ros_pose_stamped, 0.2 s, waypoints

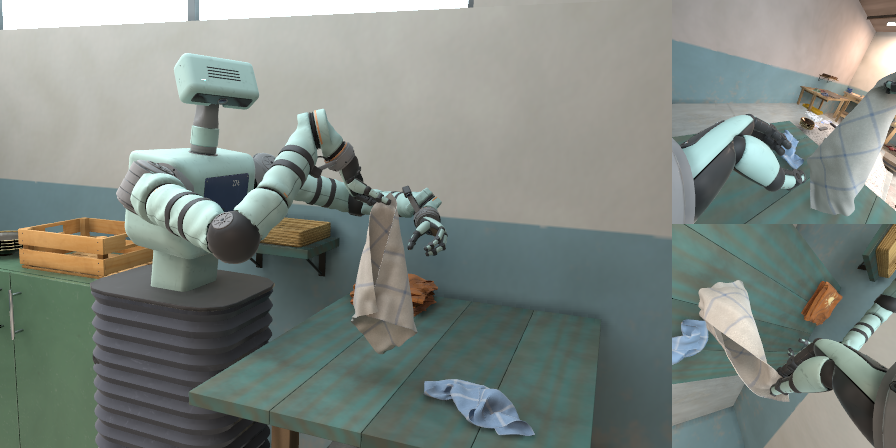R 522 -64 1163, 90 0 -44, -28 77 -57, 0, tips 11 33 106, 18 41 105, 3 43 107. L 551 117 1042, -26 -84 -48, -95 30 0, 32, tips 13 -17 105, 18 -61 105, 3 -62 106. Base. Camera 926 -1256 1324, -39 91 -16, 92 40 3
right_pose: {position: {x: 0.5224, y: -0.0640, z: 1.1626}, orientation: {x: -0.288, y: 0.797, z: -0.178, w: 0.500}}
right_gripper: {position: 0.0000}
right_thumb: {thumb_x: 0.0106, thumb_y: 0.0328, thumb_z: 0.1060}
right_index: {index_x: 0.0184, index_y: 0.0414, index_z: 0.1053}
right_middle: {middle_x: 0.0034, middle_y: 0.0426, middle_z: 0.1067}
left_pose: {position: {x: 0.5511, y: 0.1172, z: 1.0422}, orientation: {x: 0.511, y: -0.692, z: 0.302, w: 0.411}}
left_gripper: {position: 0.0322}
left_thumb: {thumb_x: 0.0128, thumb_y: -0.0167, thumb_z: 0.1048}
left_index: {index_x: 0.0177, index_y: -0.0610, index_z: 0.1054}
left_middle: {middle_x: 0.0035, middle_y: -0.0619, middle_z: 0.1056}
base: {forward: 0.0000, left: 0.0000, turn_left: 0.000}

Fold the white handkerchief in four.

right_pose: {position: {x: 0.5205, y: -0.0625, z: 1.1606}, orientation: {x: -0.335, y: 0.764, z: -0.214, w: 0.507}}
right_thumb: {thumb_x: 0.0134, thumb_y: 0.0483, thumb_z: 0.1020}
right_index: {index_x: 0.0168, index_y: 0.0325, index_z: 0.1013}
right_middle: {middle_x: 0.0038, middle_y: 0.0371, middle_z: 0.1041}
left_thumb: {thumb_x: 0.0126, thumb_y: -0.0167, thumb_z: 0.1047}
left_index: {index_x: 0.0177, index_y: -0.0612, index_z: 0.1050}
left_middle: {middle_x: 0.0032, middle_y: -0.0626, middle_z: 0.1052}
